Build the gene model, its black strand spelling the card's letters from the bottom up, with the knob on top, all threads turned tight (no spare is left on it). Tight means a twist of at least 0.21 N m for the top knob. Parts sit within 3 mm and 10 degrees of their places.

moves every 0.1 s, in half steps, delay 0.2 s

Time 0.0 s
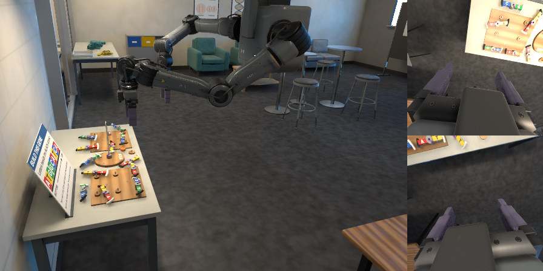C524 R450628662500600500467500595094e483530720 L431611533500600500467500594094e517581541

hold
L497500497499500503500
L490500491497498508500
L483496481493496514500
L480492467488492523500
L487486455487490530500
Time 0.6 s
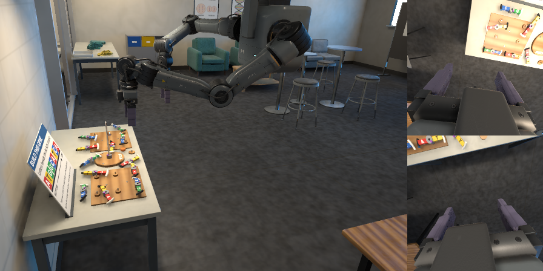C524 R450628662500600500467500595094e483530720 L429611531494600497466501594094e518582539

L501482445486492532500
L513476440485492530500
L526468434485490530500
L542462430486490532500
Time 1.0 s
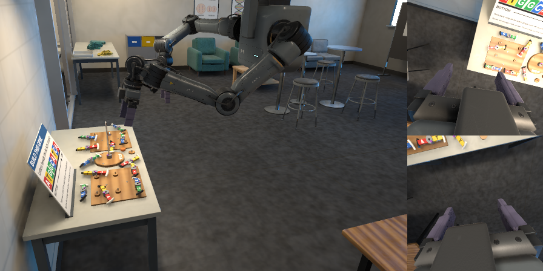C524 R450629662500600500467500595094e483530720 L428607521475596486460502592094e524587534

L555458424486492532500
L566452420485490530500
L578448417485490530500
L585446418487492530500
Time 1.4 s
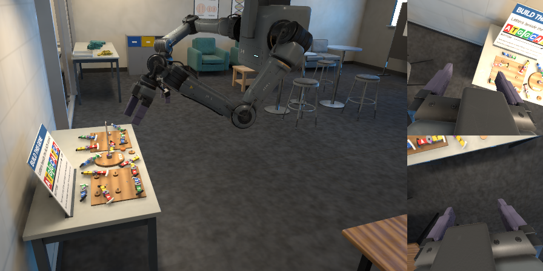C524 R450628662500600500467500595094e483530720 L438598505454585473453502588094e538597525

L588448421486492528500
L574456438487492521500
L552470458493494514500
L527484476
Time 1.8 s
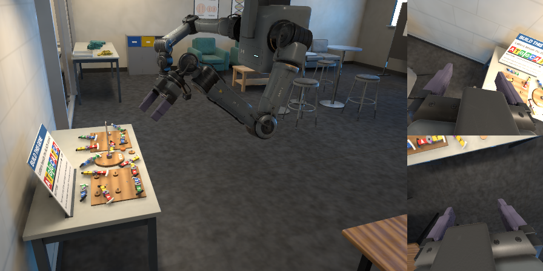C524 R450629662500600500467500595094e483530720 L459586487438568460446501584094e561606518

hold
L502500499498500501500
L500500500
hold
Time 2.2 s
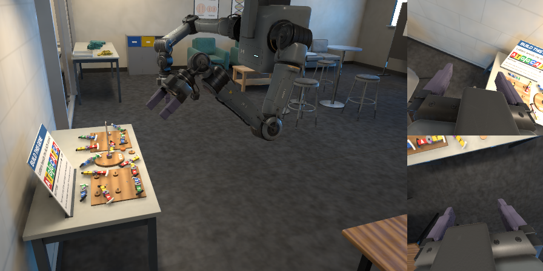C524 R449628662500600500467500595094e483530720 L462583484437566459445500584094e564607519

hold
R496500495498500501500
R490502487496498502500
R484502478493498505500
